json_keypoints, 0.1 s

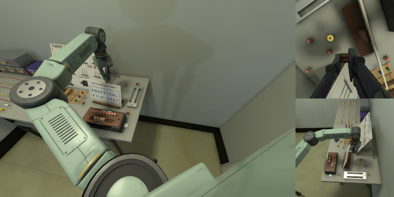R 839 -17 924, 0 6 -100, -42 90 5, 15. Base. Camera 227 -32 1345, 61 -27 -75, -41 -91 0
{"arm": {"points": [839.1, -24.2, 1043.7, 846.8, -32.6, 923.0, 832.0, -1.0, 924.9]}, "base": [0.0, 0.0, 0.000]}

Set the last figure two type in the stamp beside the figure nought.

{"arm": {"points": [828.0, -17.2, 1071.8, 834.9, -17.9, 951.6, 821.0, -3.4, 952.4]}, "base": [-0.1, -0.1, 0.000]}
